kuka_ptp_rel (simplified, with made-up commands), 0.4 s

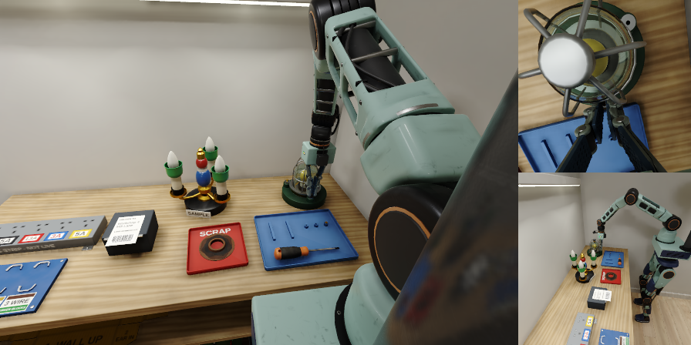R joints 0 59 -18 81 23 44 -27, 601 -113 79, 0 0 -100, 1 -100 0, 7. Torso joints 454. Base. Camera -87 187 580, 85 -13 -51, -14 -99 2

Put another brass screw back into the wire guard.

PTP_REL {A1 0.06, A2 -0.03, A3 0.05, A4 0.15, A5 0.00, A6 -0.16, A7 -0.07}
GRIP(0.0)
